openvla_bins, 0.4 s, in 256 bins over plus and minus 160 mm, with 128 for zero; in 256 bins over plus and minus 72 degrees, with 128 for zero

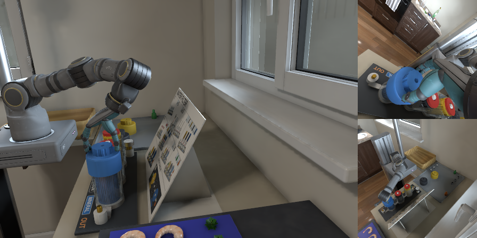R -203 76 709, 6 95 29, -99 2 12, 67, tips 13 0 105, 18 81 106, 3 79 106. Base. Camera 449, -5 -95 -29

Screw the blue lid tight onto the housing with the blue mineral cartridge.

129 123 126 126 91 116 208 128 128 128 128 127 128 128 128 128 128 128 128
